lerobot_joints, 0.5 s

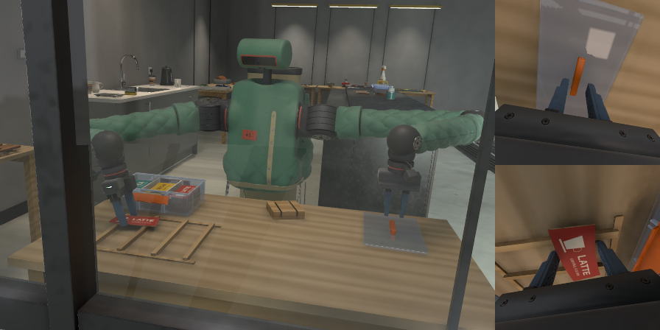R joints 78 52 -74 101 95 -87 132, 789 -249 825, -3 26 -97, -99 -11 0, 65. L joints 116 80 -114 120 -85 90 37, 610 486 864, 0 0 -100, -4 -100 0, 30. Torso joints 484. Base. Camera 1797 308 1271, -95 -20 -25, -22 97 4
{"right_j1.pos": 78.1, "right_j2.pos": 51.9, "right_j3.pos": -74.1, "right_j4.pos": 101.2, "right_j5.pos": 94.7, "right_j6.pos": -87.3, "right_j7.pos": 131.8, "right_grip.pos": 59, "left_j1.pos": 116.4, "left_j2.pos": 80.0, "left_j3.pos": -113.7, "left_j4.pos": 120.0, "left_j5.pos": -85.5, "left_j6.pos": 89.6, "left_j7.pos": 36.9, "left_grip.pos": 27, "t1.pos": 484.1, "forward.pos": 0.0, "left.pos": 0.0, "turn_left.pos": 0.0}

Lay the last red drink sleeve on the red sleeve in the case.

{"right_j1.pos": 83.7, "right_j2.pos": 50.1, "right_j3.pos": -72.1, "right_j4.pos": 104.4, "right_j5.pos": 98.4, "right_j6.pos": -98.4, "right_j7.pos": 117.3, "right_grip.pos": 56, "left_j1.pos": 116.3, "left_j2.pos": 80.1, "left_j3.pos": -113.7, "left_j4.pos": 120.0, "left_j5.pos": -85.5, "left_j6.pos": 89.5, "left_j7.pos": 36.9, "left_grip.pos": 27, "t1.pos": 485.2, "forward.pos": 0.0, "left.pos": 0.0, "turn_left.pos": 0.0}
